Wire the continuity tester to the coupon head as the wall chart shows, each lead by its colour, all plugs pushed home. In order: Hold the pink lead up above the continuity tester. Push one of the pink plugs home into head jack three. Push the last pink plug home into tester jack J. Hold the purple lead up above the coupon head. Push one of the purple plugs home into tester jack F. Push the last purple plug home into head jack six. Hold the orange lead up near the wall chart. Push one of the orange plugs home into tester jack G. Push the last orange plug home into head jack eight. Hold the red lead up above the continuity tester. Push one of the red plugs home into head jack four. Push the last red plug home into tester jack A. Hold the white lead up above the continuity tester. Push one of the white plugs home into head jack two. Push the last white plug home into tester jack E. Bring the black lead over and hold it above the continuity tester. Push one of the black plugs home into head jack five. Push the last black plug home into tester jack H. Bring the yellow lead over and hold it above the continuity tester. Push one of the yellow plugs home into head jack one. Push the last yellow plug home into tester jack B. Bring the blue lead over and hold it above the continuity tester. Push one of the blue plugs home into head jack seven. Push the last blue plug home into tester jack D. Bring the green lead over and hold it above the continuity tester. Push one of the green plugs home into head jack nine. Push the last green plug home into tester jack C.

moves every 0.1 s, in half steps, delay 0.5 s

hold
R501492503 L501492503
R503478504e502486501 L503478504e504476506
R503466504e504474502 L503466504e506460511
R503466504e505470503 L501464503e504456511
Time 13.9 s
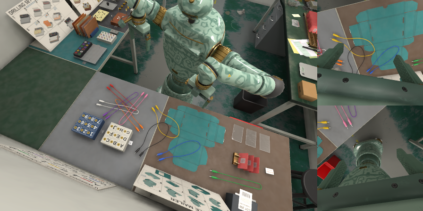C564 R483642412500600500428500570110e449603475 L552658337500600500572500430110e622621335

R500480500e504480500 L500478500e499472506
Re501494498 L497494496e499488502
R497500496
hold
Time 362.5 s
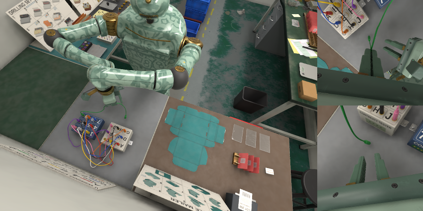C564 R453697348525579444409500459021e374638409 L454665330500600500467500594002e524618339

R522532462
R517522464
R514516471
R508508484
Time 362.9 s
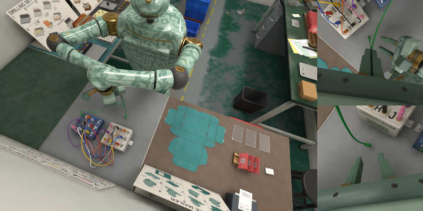C564 R458707342525579444409500459034e379644401 L454665330500600500467500594002e524618339

hold
R500498500
hold
R500498500500500500466
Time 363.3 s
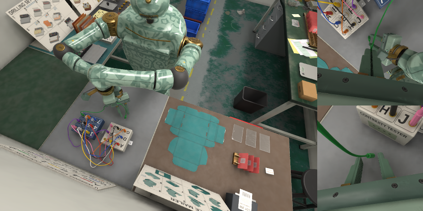C564 R461712334525579444409500459034e385649396 L454665330500600500467500594002e524618339

hold
hold
hold
hold
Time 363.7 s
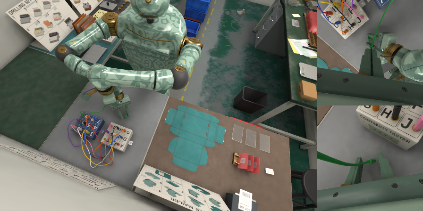C564 R462713333525579444409500459034e385649395 L454665330500600500467500594002e524618339

hold
R501476498 L503488488498500504500
R498448495500504500500 L502478472498500508500
R491422487502510501500 L486462460498500514500
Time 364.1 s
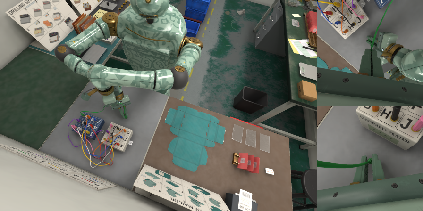C564 R462712333525579444409500459011e385649395 L454665330500600500467500594002e524618339

R484410482504514500500 L464452454495500520500
R480404477504516500500 L449452448493500525500
R478406472504516500500 L447460444491500529500
R475422460506516501500 L451474440492498532500
R466442449505516503500 L455486435491498533500
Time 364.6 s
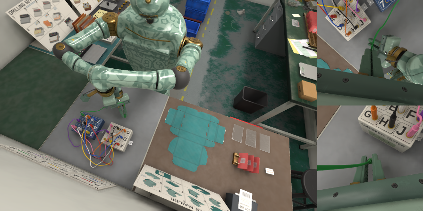C564 R461700331523579444407500463011e385642395 L452659323493600499467499594002e525617339

R455466435504516502500 L457494436491500533500
R450484423502516501500 L457496440491500533500
R445494415502516501500 L457498449490498531500
R445500415504514502500 L459502455492498527500
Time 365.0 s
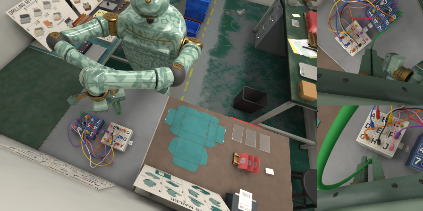C564 R455682324516582445403502475011e386629395 L441652311472596493467497594002e521617341

R451510426502512501500 L469506461495500520500
R460524444501510503500 L479512464496500514500
R476544467499506502500 L489516471496500509500
R491562487 L497522474
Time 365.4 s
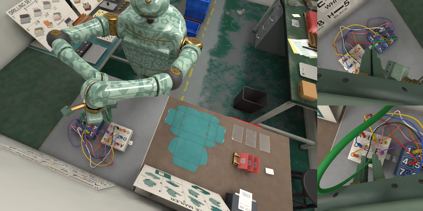C564 R444679307509584446401502486011e390628392 L432652298452587488468496595002e519623340

R498562499 L496530480
R501550503 L490534489
R501528503 L494524495
hold
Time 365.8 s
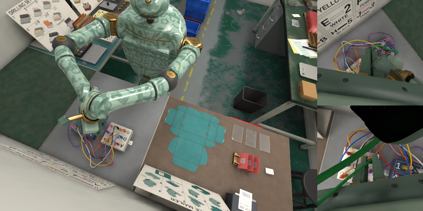C564 R437684296506585447400502492011e396632387 L428654292445582486469495595002e515627341

R501500503
hold
hold
R505508504
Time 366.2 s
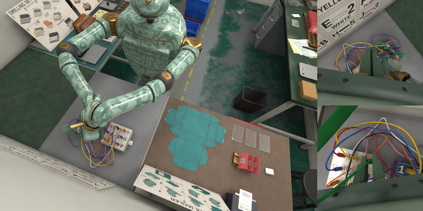C564 R437695296506584447400502492011e396638387 L427661288444582486469495595002e511630343

R510514507502502501500
R508516506
R504516502
R502516501
R502512501
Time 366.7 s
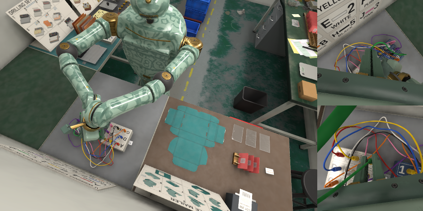C564 R437695296506584447400502492011e396638387 L427661288445582486469495595002e511631343

R501508503
R501506503
hold
hold
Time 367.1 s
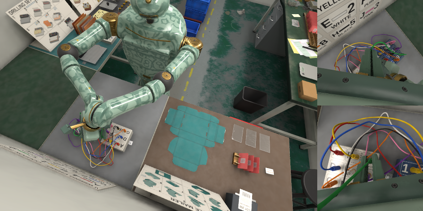C564 R438699296505585447400501493011e396640386 L427661288445582486469495595002e511630343

R501508503 L500498500500500500528
R501512503
R501514503
R501518503
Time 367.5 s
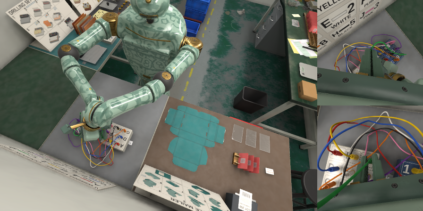C564 R438700296505584447400501493011e396640386 L427661288444582486469495595002e511631343

R501522503
R501524503 L501498498
L506486501
R501516503 L514470504
L518462504
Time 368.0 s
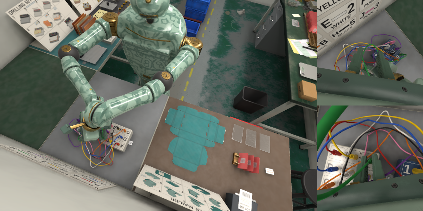C564 R438701296505584446400501493011e396641386 L427661289444582486469495595030e511630343

R501514503 L520460505
R501508503 L518462504
R501502503 L516464503
R501498503 L510478502
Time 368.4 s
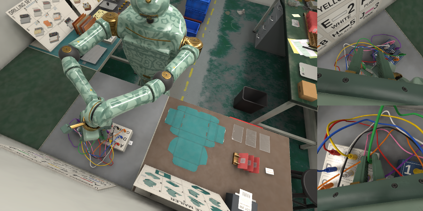C564 R438702296505584446400501493011e396642386 L429657289444582485468495595030e513629342

R501494503
L501498503
hold
hold
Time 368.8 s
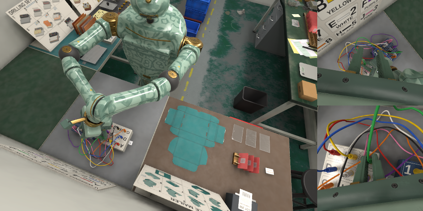C564 R438702296505584446400501493011e396642386 L432650289444582485468495595030e518625340

hold
R501494503500498500510
hold
R500496504500500500500
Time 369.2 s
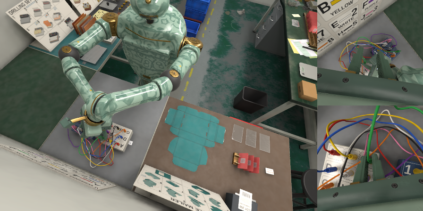C564 R438702296505585447400501493011e397641386 L433648290444582486468495595030e518624340

R499500502
R499490506 L503502504499504497500
R500470518 L508502511497514492500
R497448534 L516504518494528489500
R495432553 L522512524491540482500
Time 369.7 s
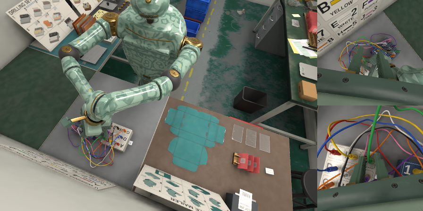C564 R438701297505585447400501492021e396641386 L433648290444582486468495595030e518624340

R486432568 L528518526490546478500
R466444581498500499500 L528518529490548475500
R445458589496502498500 L529518527490550475500
R433466590496502500500 L531520528490550475500
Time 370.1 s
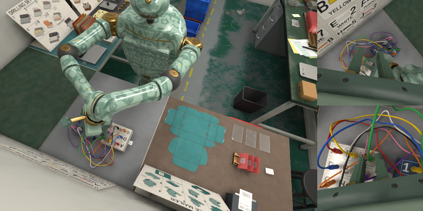C564 R438697299505585447400501492021e393637388 L434649291447584489476498597030e517623341

R430472589496502500500 L531518528490550475500
R428474588496500500500 L532518526490550475500
R429474586496500500500 L532518526491550476500
R432474585496502500500 L533518524491550476500
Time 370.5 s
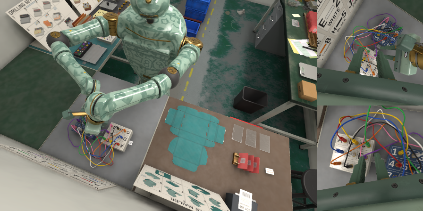C564 R432684314505584445400501492021e380628402 L440653296459591499511506599030e515622343

R443480570496502500500 L534516522489550477500
R458486551 L532516522486548478500
R475492530498500499500 L530518521484548482500
R490496513500500500500 L529516518482548487500
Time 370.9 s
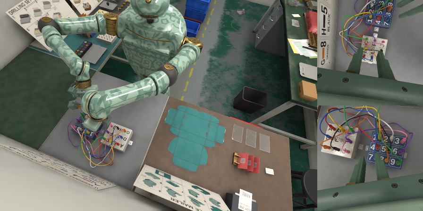C564 R417677333504581441400500493021e367628425 L446657302477597504548508587030e514620344

L527514517479548492500e552498478
L525514518477548498500
L521514516475550502500
L521512516475548502500
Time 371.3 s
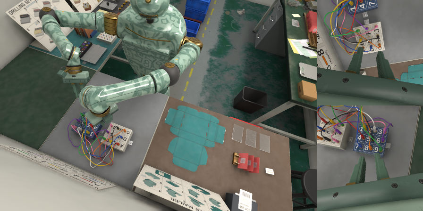C564 R405673347504578438400500494021e363630442 L454661307496600498580504559030e519618342

L521514516475548502500
L520514518475548502500
L520514518474550503500
L518512517474550503500
